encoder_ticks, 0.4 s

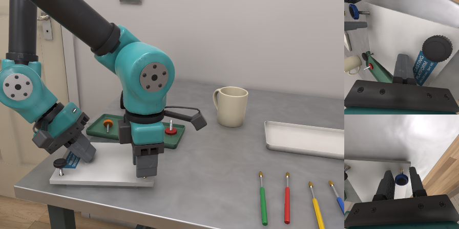R joints -15 53 87 -26 48 -168, 700 -99 50, -1 1 -100, 37 -93 -1, 33. L joints -26 51 128 -126 45 61, 568 -55 35, 64 7 -76, -76 -9 -65, 0. Camera 806 -615 396, -10 91 -41, 99 12 3
1875,2651,3042,1757,2599,139,33,1749,2628,3500,616,2564,2739,0

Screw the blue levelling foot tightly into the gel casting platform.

1875,2651,3043,1757,2598,134,20,1755,2636,3497,609,2560,2746,0
